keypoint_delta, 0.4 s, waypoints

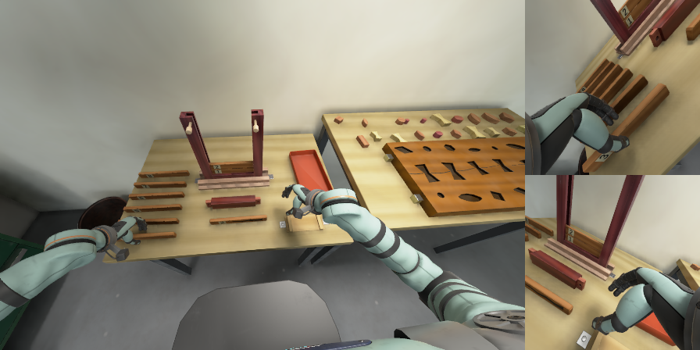R 88 507 266, -39 92 -3, -8 0 100, 49, tips 13 8 104, 18 70 106, 3 70 106. L -392 582 189, 1 100 -3, 3 -3 -100, 30, tips 13 -18 105, 18 -61 105, 4 -60 105. Base. Camera 1344, 1 80 60, 100 -2 0

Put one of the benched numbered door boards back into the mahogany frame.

R500500500500500504500500495t500500500i500500500m500500500 L499523500502500495502501504t500500500i500500500m500500500 B500500500
